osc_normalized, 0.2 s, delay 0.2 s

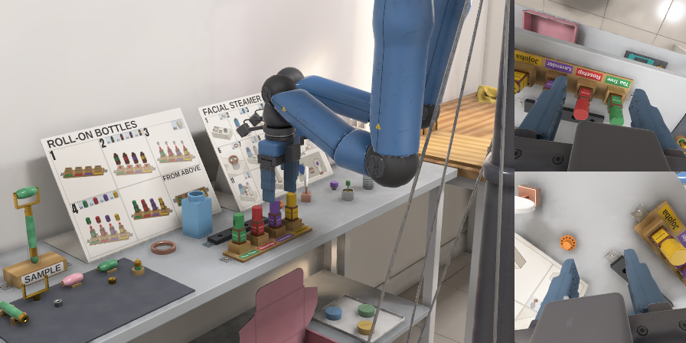R 445 -142 131, 0 0 -100, -64 77 0, 52. L 363 95 158, 0 0 -100, 19 98 0, 70. Base. Camera -252 1427 681, 43 -85 -31, -90 -45 -1

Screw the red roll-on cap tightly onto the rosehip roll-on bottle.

[-0.057, -0.062, 0.050, 0.000, 0.000, 0.000, -0.10, 0.000, 0.000, 0.000, 0.000, 0.000, 0.000, -0.50, 0.000, 0.000, 0.000]
